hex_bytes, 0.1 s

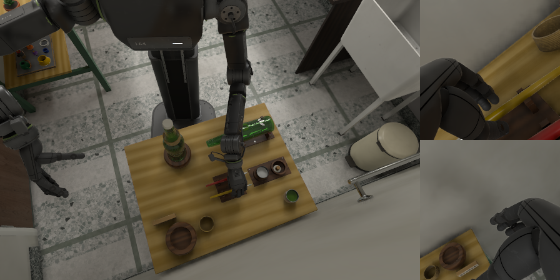R -314 576 133, 75 65 -8, -39 34 -85, 81, tips 13 -10 103, 18 89 104, 3 90 105, -11 90 102, -24 88 86. L 109 968 164, -3 96 -29, -28 27 92, 22, tips 13 -21 105, 17 -56 106, 3 -55 105, -11 -56 103, -23 -54 92. Base. Camera 998, 2 93 36, 100 -2 0

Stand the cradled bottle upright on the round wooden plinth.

8008008008008008000008008008008008008008008008008008008008008008008067F4789800800800AF37FF7F380080780D7FF8008008008008127F3800800800800800800
